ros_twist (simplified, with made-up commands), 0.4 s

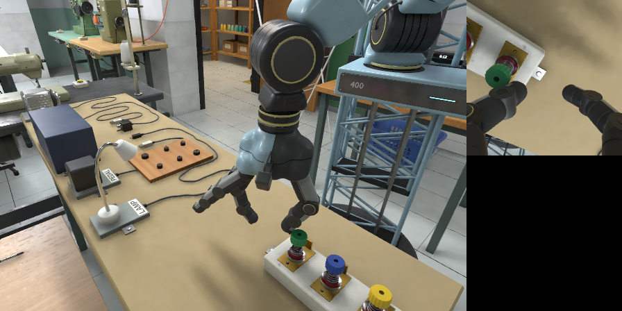R 675 -21 94, 0 0 -100, 32 -95 0, 42, tips 0 -33 176, 30 124 157, 0 32 178, -30 122 160. Camera 1019 172 438, -68 -55 -49, -63 78 0

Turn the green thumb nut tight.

twist: {linear: {x: -0.017, y: 0.017, z: -0.002}, angular: {x: 0.00, y: 0.00, z: 0.00}}
gripper: {position: 0.052}
thumb: {thumb_x: 0.000, thumb_y: -0.002, thumb_z: 0.000}
index: {index_x: 0.000, index_y: 0.000, index_z: 0.000}
middle: {middle_x: 0.000, middle_y: 0.000, middle_z: 0.000}
ring: {ring_x: 0.000, ring_y: 0.000, ring_z: 0.000}
